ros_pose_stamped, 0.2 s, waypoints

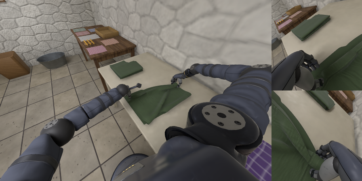R 384 -668 832, -14 -1 -99, 99 2 -14, 31, tips 15 24 124, 21 70 125, 4 70 125, -13 71 122, -28 72 110. L 516 -267 835, -8 -20 -98, -94 35 0, 30, tips 15 -24 125, 21 -70 125, 4 -70 125, -13 -70 122, -28 -72 110. Base. Head -35 48. Camera 115 -46 1402, 55 -38 -74, -57 -82 0
right_pose: {position: {x: 0.3836, y: -0.6682, z: 0.8323}, orientation: {x: -0.697, y: -0.714, z: 0.052, w: 0.048}}
right_gripper: {position: 0.0310}
right_thumb: {thumb_x: 0.0149, thumb_y: 0.0238, thumb_z: 0.1243}
right_index: {index_x: 0.0211, index_y: 0.0698, index_z: 0.1251}
right_middle: {middle_x: 0.0040, middle_y: 0.0698, middle_z: 0.1252}
right_ring: {ring_x: -0.0127, ring_y: 0.0708, ring_z: 0.1216}
right_little: {little_x: -0.0277, little_y: 0.0722, little_z: 0.1097}
left_pose: {position: {x: 0.5159, y: -0.2673, z: 0.8352}, orientation: {x: 0.567, y: -0.817, z: 0.059, w: 0.088}}
left_gripper: {position: 0.0305}
left_thumb: {thumb_x: 0.0148, thumb_y: -0.0242, thumb_z: 0.1246}
left_index: {index_x: 0.0207, index_y: -0.0696, index_z: 0.1251}
left_middle: {middle_x: 0.0042, middle_y: -0.0698, middle_z: 0.1251}
left_ring: {ring_x: -0.0127, ring_y: -0.0700, ring_z: 0.1217}
left_little: {little_x: -0.0276, little_y: -0.0725, little_z: 0.1095}
base: {forward: 0.0000, left: 0.0000, turn_left: 0.000}
head: {pan: -0.611, tilt: 0.838}

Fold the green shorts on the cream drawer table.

right_pose: {position: {x: 0.3865, y: -0.6681, z: 0.8318}, orientation: {x: -0.697, y: -0.714, z: 0.052, w: 0.048}}
right_gripper: {position: 0.0398}
right_thumb: {thumb_x: 0.0149, thumb_y: 0.0194, thumb_z: 0.1243}
right_index: {index_x: 0.0211, index_y: 0.0747, index_z: 0.1251}
right_middle: {middle_x: 0.0040, middle_y: 0.0747, middle_z: 0.1252}
right_ring: {ring_x: -0.0127, ring_y: 0.0746, ring_z: 0.1216}
right_little: {little_x: -0.0276, little_y: 0.0773, little_z: 0.1097}
left_pose: {position: {x: 0.5193, y: -0.2672, z: 0.8350}, orientation: {x: 0.568, y: -0.816, z: 0.059, w: 0.088}}
left_gripper: {position: 0.0396}
left_thumb: {thumb_x: 0.0148, thumb_y: -0.0193, thumb_z: 0.1246}
left_index: {index_x: 0.0207, index_y: -0.0744, index_z: 0.1251}
left_middle: {middle_x: 0.0042, middle_y: -0.0746, middle_z: 0.1252}
left_ring: {ring_x: -0.0127, ring_y: -0.0750, ring_z: 0.1217}
left_little: {little_x: -0.0276, little_y: -0.0773, little_z: 0.1095}
base: {forward: 0.0002, left: 0.0000, turn_left: 0.000}
head: {pan: -0.610, tilt: 0.838}
